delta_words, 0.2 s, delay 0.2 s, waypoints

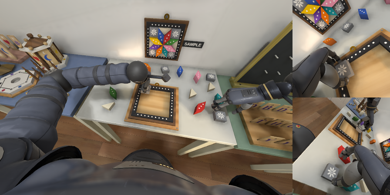R 356 417 215, 0 100 0, -98 0 21, 67, tips 15 6 125, 24 87 126, 7 88 126, -10 40 66, -21 39 60. L 0 437 367, -1 100 -1, -17 -1 -98, 28, tips 14 -16 124, 15 -75 125, 6 -45 62, -10 -43 56, -22 -42 51. Base. Camera 491, 0 82 57, 100 0 0

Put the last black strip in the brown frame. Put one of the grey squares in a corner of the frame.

R right 11 down 27 near 2 tipaway 0 open 1t500500500i500501500m500500499r500500500l500500500 L right 0 tipaway 0 close 15t502487498i501512498m500500500r500500500l501500500 B500500500
